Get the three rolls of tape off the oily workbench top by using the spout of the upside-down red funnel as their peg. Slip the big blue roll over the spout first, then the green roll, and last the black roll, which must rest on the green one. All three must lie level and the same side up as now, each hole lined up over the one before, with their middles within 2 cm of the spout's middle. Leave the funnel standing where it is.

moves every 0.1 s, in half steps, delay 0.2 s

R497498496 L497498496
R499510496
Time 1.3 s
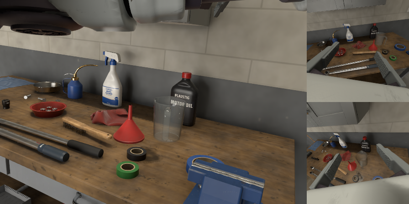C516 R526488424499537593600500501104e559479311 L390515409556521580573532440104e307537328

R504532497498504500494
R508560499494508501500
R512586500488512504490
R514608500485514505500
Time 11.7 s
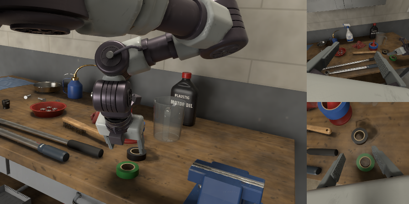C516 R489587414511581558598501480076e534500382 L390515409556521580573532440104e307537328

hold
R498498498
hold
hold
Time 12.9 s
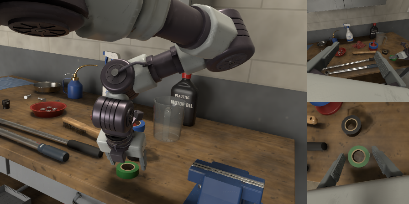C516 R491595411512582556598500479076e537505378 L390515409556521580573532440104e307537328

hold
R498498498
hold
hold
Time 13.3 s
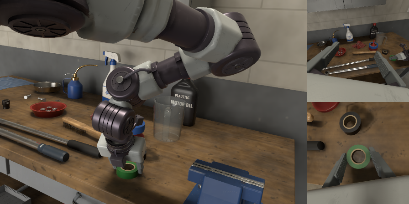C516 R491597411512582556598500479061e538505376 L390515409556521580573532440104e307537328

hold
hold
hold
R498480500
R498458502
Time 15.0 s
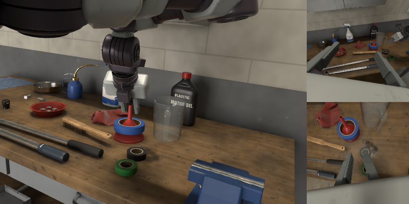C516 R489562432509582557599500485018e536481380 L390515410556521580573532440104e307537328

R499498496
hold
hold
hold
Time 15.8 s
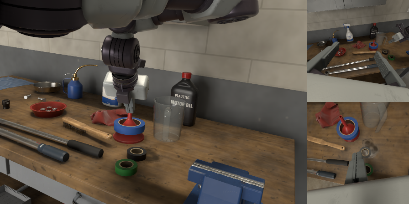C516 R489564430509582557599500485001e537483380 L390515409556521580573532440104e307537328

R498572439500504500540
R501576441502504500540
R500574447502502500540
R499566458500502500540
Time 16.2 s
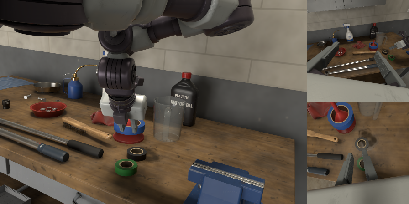C516 R489578419510581557598500482034e534490383 L390515409556521580573532440104e307537328

R499552470500502500534
R499538480e502524500
R498518490e506510497
R499504496e506502497
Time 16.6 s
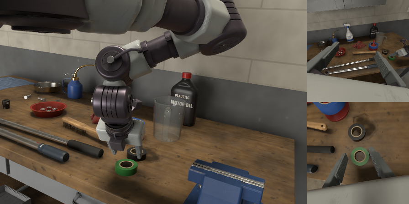C516 R489589413511581557598500481070e532497384 L390515409556521580573532440104e307537328

Re502500500
hold
hold
R498512502
R499526506498500500500
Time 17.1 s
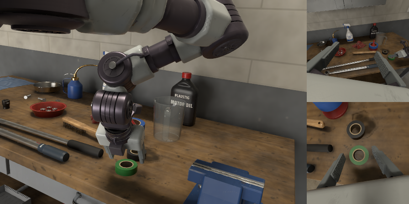C516 R489590413511581557598500481077e533497383 L390515409556521580573532440104e307537328

R499534506
R498528502500498502465
R500518498
R499506496500500500500
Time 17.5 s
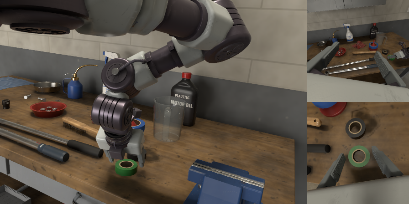C516 R489595415511582557598500481077e535501381 L390515409556521580573532440104e307537328

R498498498
hold
hold
hold
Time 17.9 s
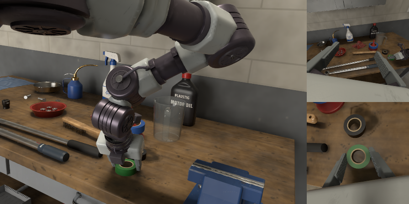C516 R489597415511582557598500481060e535501380 L390515409556521580573532440104e307537328

hold
hold
R498476500
R499452504
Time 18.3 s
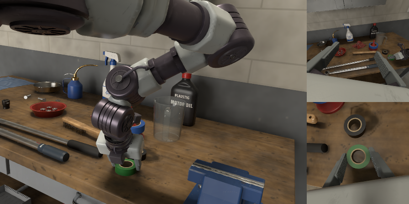C516 R489597415511582557598500481059e536501380 L390515409556521580573532440104e307537328

R498420511500498500500
R499400518e489438520
R501386530502498498500e492428513
R501386544502498498500e500432500
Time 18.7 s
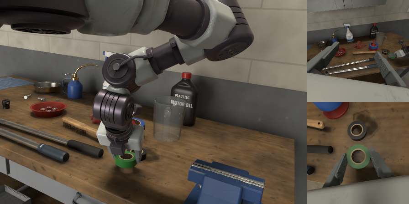C516 R488586416509582557598501483059e535494382 L390515410556521580573532440104e307537328

R498400565502496498500e507450493
R495420584e505466491
R492448603500496500500e494476503
R492474613500494500500
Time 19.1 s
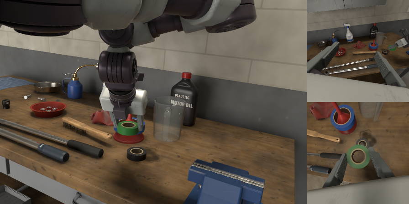C516 R488566426509581557599500485059e536483380 L390515409556521580573532440104e307537328

R491492619502494500500
R491498619502494502500
R490498615
R493498606504496499500
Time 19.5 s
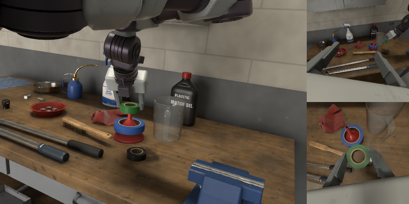C516 R487562449507582557599500488059e532482384 L390515410556521580573532440104e307537328

R493498584
R497500557502498500500e468496525
R498500527e480496515
R499496508
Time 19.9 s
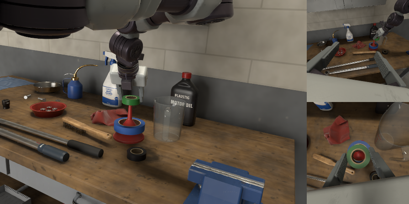C516 R486562469506581558600500490059e525483390 L390515410556521580573532440104e307537328

hold
hold
hold
hold
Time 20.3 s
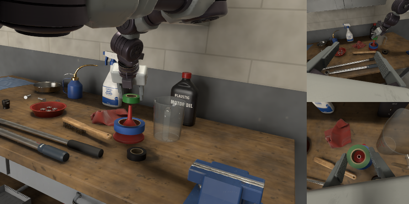C516 R486562471505581558600500491059e525482391 L390515409556521580573532440104e307537328

hold
R497514496
R496532499
R496554499
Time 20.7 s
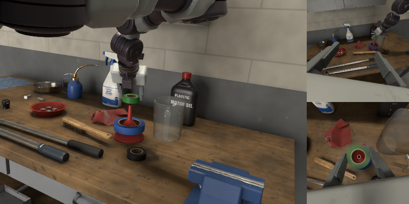C516 R486563471505581558600500491059e525483391 L390515410556521580573532440104e307537328

R496564499500500500500
R499566496
R499556496
R499540496500500500500
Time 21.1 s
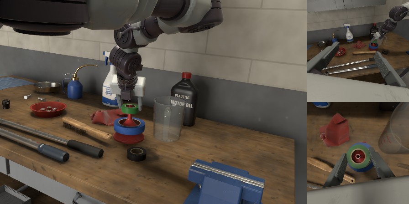C516 R485575472506582558600500490059e523489393 L390515410556521580573532440104e307537328

R499524496
R498512498
R498504498500500500514
hold
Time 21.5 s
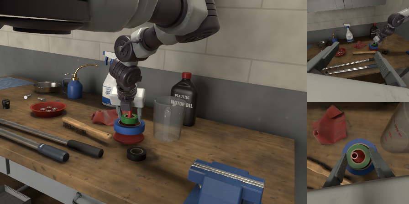C516 R486581471506582557600500490059e522492393 L390515409556521580573532440104e307537328

hold
hold
hold
hold
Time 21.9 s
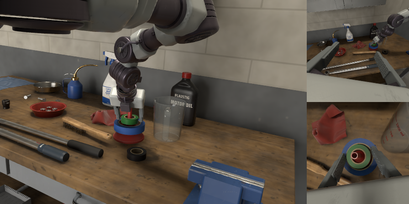C516 R485582472506582557600500490074e521492393 L390515409556521580573532440104e307537328

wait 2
R499482494
R500466486
R503456459
R511466429502502500500
R519486406502506500500e543490467
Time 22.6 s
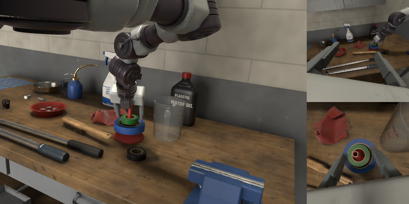C516 R485578470505582557600500490074e523491393 L390515410556521580573532440104e307537328

R528506396502508500503e543496465
R531524394502510500500e541510463
R530536400502510500500e535520466
R526550413502510500500
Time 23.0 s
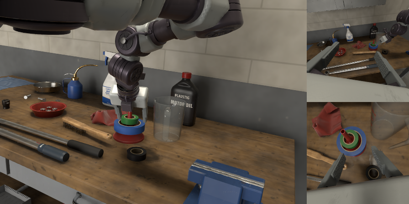C516 R490577450508581559599500486077e534489383 L390515409556521580573532440104e307537328

R523556427502508498500
R514550451
R509538468500502500500
R504520485
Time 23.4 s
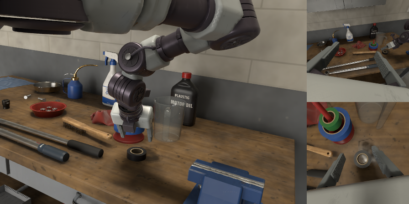C516 R494586437512580559598500481077e537493379 L390515409556521580573532440104e307537328

hold
hold
hold
R497512505
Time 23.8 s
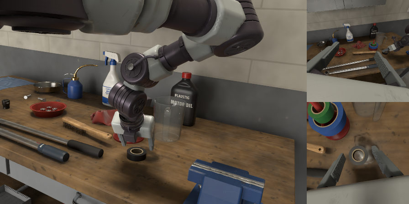C516 R496590434512580559598500480077e538496378 L390515409556521580573532440104e307537328

R495526509
R497534507
R498530502500500500465
R500520498
hold
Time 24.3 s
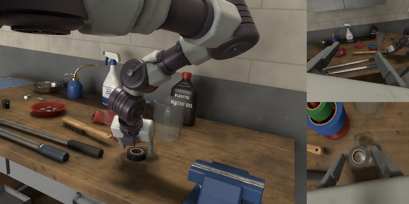C516 R495595436512580559598500480076e537499380 L390515410556521580573532440104e307537328

R499500496
hold
hold
hold
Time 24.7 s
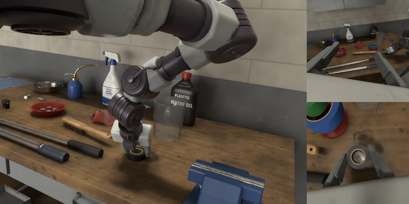C516 R495597436512580559598500480059e536499380 L390515409556521580573532440104e307537328

R498478500
R498454502
R497424507
R495404509500498500500e506456497
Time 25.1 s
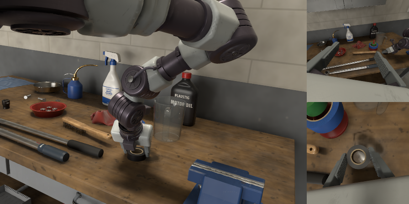C516 R495595436512580559598500480059e537498379 L390515410556521580573532440104e307537328

R492392515500496500500e502450500
R492390524500496498500e495450505
R488396540500494498500e492458511
R483406559500494498500e481462519
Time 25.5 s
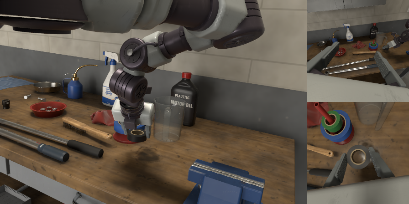C516 R494577439510580559598501482059e539489378 L390515409556521580573532440104e307537328

R477442583500492500500e469474533
R471472598500494500500
R470494604502494500500
R471498596502494500500
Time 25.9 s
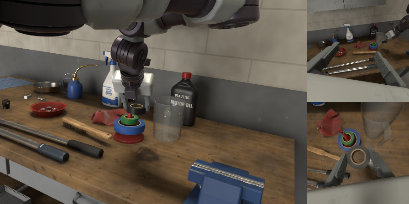C516 R491562452508580559599500487059e534483383 L390515409556521580573532440104e307537328

R478500576
R484498549
R492498524
hold
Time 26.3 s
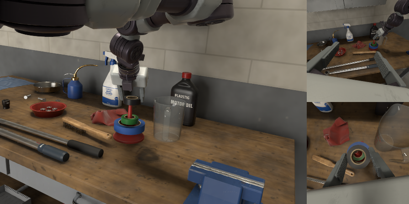C516 R486562470506580559599500490059e526484390 L390515410556521580573532440104e307537328

hold
hold
hold
R498516498
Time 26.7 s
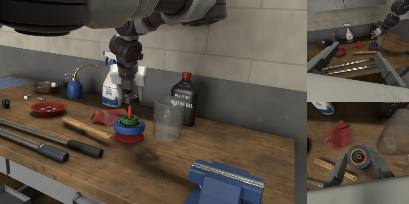C516 R486562472506580560599500490059e525484391 L390515409556521580573532440104e307537328

R498536498
R497556496
R497560496
R499550496e487518510
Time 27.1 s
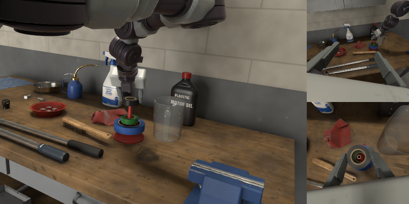C516 R485566472506580560599500490059e524485391 L390515409556521580573532440104e307537328

R500532498e491512509
R498514498
R497504496500498500515
R499498496
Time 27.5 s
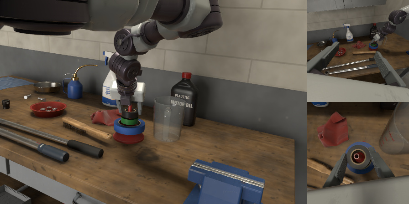C516 R485577472506580560599500490059e523490392 L390515410556521580573532440104e307537328

hold
hold
hold
hold
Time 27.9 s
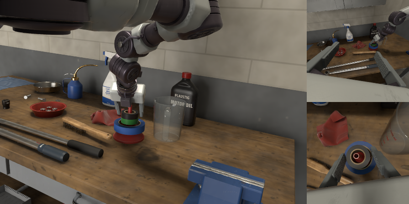C516 R485577472506580560600500491074e523490392 L390515409556521580573532440104e307537328

R499482492
R497462484500500500509
R494440464
R493430444500502500521
R492428428
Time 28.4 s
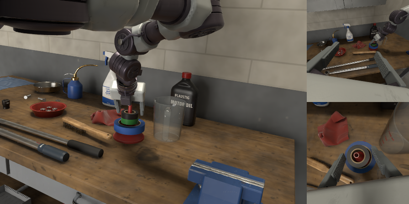C516 R485573470506580560600500491078e525487391 L390515410556521580573532440104e307537328

R493430420500500498514
R493434418
R492440424e514466484
R492454440
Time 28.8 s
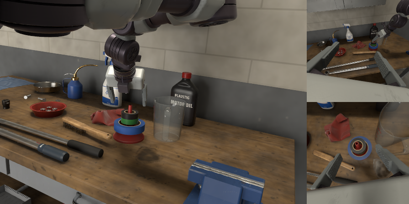C516 R484561458506580560600500490101e530483387 L390515409556521580573532440104e307537328

R495470458
R496484476
hold
hold
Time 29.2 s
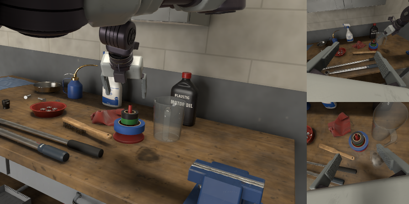C516 R483551446506580560600500491104e532478384 L390515409556521580573532440104e307537328

R500498498
hold
hold
hold
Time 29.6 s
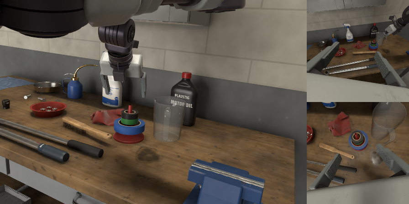C516 R483551446506580560600499491104e532477384 L390515410556521580573532440104e307537328

hold
hold
hold
hold
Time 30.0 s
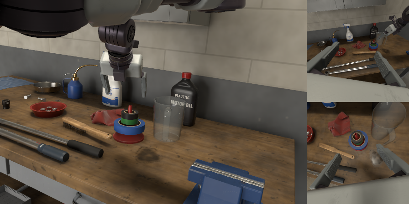C516 R483551446506580560600499491104e532477384 L390515409556521580573532440104e307537328

hold
hold
hold
hold
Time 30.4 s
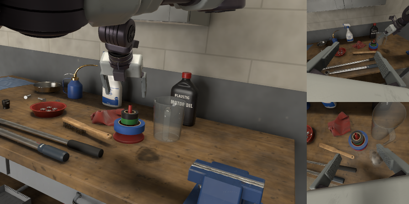C516 R483551446506580560600499491104e532477384 L390515410556521580573532440104e307537328

done
